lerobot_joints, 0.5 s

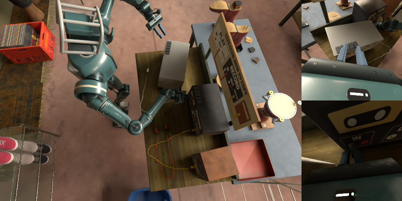R joints 65 35 -78 90 -152 55 60, 644 -137 56, 76 11 -64, 14 -99 -1, 13. L joints 125 81 -112 125 -79 43 1, 463 230 270, 60 -55 -58, -68 -74 0, 26. Torso joints 449. Base. Camera 384 -591 1215, 0 35 -94, 100 1 0
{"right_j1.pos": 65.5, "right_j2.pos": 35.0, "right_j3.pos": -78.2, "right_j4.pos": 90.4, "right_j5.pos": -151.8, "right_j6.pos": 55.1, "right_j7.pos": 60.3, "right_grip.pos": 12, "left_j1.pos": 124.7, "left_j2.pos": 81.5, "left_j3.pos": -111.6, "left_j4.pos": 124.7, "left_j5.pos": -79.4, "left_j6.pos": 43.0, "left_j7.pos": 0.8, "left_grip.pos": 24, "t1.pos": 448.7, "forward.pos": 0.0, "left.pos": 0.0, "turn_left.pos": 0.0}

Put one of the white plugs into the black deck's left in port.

{"right_j1.pos": 65.6, "right_j2.pos": 35.0, "right_j3.pos": -78.2, "right_j4.pos": 90.2, "right_j5.pos": -151.3, "right_j6.pos": 54.6, "right_j7.pos": 59.7, "right_grip.pos": 25, "left_j1.pos": 124.7, "left_j2.pos": 81.4, "left_j3.pos": -111.6, "left_j4.pos": 124.7, "left_j5.pos": -79.5, "left_j6.pos": 42.9, "left_j7.pos": 0.8, "left_grip.pos": 24, "t1.pos": 448.8, "forward.pos": -0.3, "left.pos": -0.1, "turn_left.pos": 0.0}
